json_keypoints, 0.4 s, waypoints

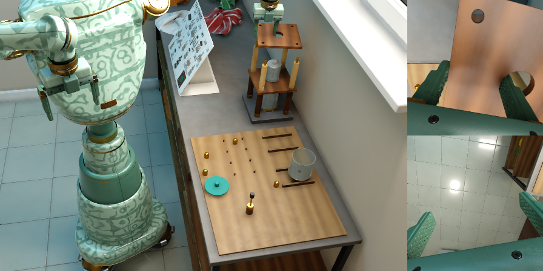R 430 -180 577, 1 0 -100, 0 100 0, 110. L 145 676 381, 1 0 -100, 54 84 0, 64. Base. Camera 1303 -361 1314, -59 39 -70, 53 85 3
{"right": {"points": [428.4, -179.4, 697.4, 429.6, -245.0, 577.7, 429.5, -115.0, 577.1]}, "left": {"points": [143.6, 676.3, 500.8, 167.3, 711.0, 380.9, 122.3, 640.6, 380.8]}, "base": [0.0, 0.0, 0.000]}

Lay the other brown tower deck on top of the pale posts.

{"right": {"points": [428.4, -179.7, 697.3, 429.6, -245.3, 577.7, 429.5, -115.3, 577.0]}, "left": {"points": [125.5, 723.1, 480.9, 139.7, 757.0, 361.1, 112.9, 690.2, 360.7]}, "base": [-0.1, 0.0, 0.000]}
